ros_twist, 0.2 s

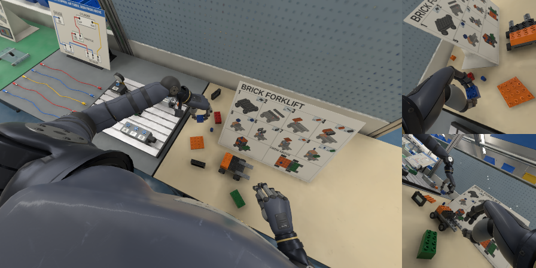R 265 -120 906, 55 38 -75, 61 43 66, 16, tips 15 31 124, 24 63 125, 6 63 126, -9 40 66, -21 39 60. L 483 203 880, 1 -1 -100, -55 83 -1, 27, tips 14 -23 125, 24 -64 126, 6 -66 125, -10 -42 56, -22 -42 51. Base. Head 25 62. Camera 108 28 1493, 43 20 -88, 42 -91 0

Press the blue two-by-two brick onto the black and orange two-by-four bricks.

right_twist: {linear: {x: 0.000, y: 0.000, z: 0.000}, angular: {x: 0.00, y: 0.00, z: 0.00}}
right_gripper: {position: 0.017}
right_thumb: {thumb_x: 0.000, thumb_y: 0.000, thumb_z: 0.000}
right_index: {index_x: 0.000, index_y: 0.000, index_z: 0.000}
right_middle: {middle_x: 0.000, middle_y: 0.000, middle_z: 0.000}
right_ring: {ring_x: 0.000, ring_y: 0.000, ring_z: 0.000}
right_little: {little_x: 0.000, little_y: 0.000, little_z: 0.000}
left_twist: {linear: {x: -0.117, y: -0.177, z: 0.089}, angular: {x: -0.02, y: 0.03, z: -0.49}}
left_gripper: {position: 0.012}
left_thumb: {thumb_x: 0.000, thumb_y: 0.000, thumb_z: 0.000}
left_index: {index_x: 0.000, index_y: 0.000, index_z: 0.000}
left_middle: {middle_x: 0.000, middle_y: 0.000, middle_z: 0.000}
left_ring: {ring_x: 0.000, ring_y: 0.000, ring_z: 0.000}
left_little: {little_x: 0.000, little_y: 0.000, little_z: 0.000}
cmd_vel: {linear: {x: 0.000, y: 0.000}, angular: {z: 0.00}}
head: {pan: 0.00, tilt: 0.00}
